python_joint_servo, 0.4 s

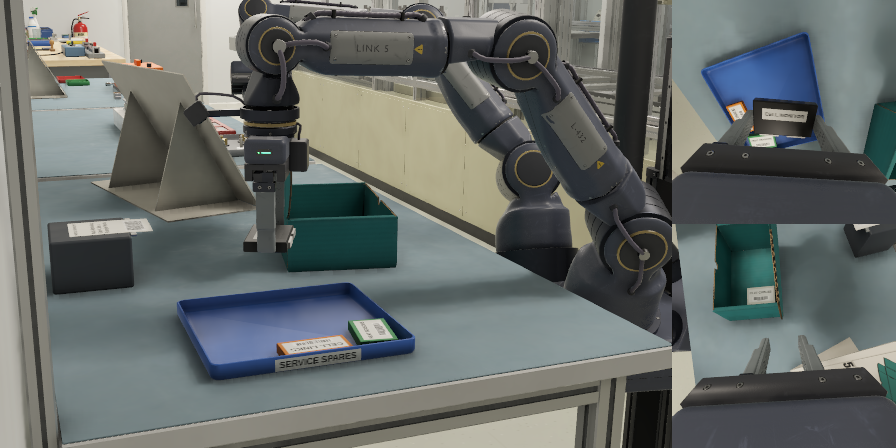R joints 11 33 4 49 12 100 -96, 550 -262 173, -1 56 -83, 100 1 0, 40. L joints -8 40 -22 47 -6 92 -21, 586 309 121, 0 0 -100, -20 -98 0, 84. Torso joints 389. Base. Camera 670 1343 397, -15 -96 -25, -99 15 0
right.servo_j([0.195, 0.582, 0.073, 0.849, 0.207, 1.745, -1.681])
right.gripper.move(0.040)
left.servo_j([-0.146, 0.695, -0.386, 0.821, -0.102, 1.601, -0.359])
left.gripper.move(0.084)
torso.move(0.389)
base.move(0.000, 0.000, 0.000)

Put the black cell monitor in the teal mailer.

right.servo_j([0.195, 0.584, 0.073, 0.848, 0.207, 1.745, -1.681])
left.servo_j([-0.416, 0.370, -0.414, 1.382, -0.208, 1.431, -0.073])
left.gripper.move(0.073)
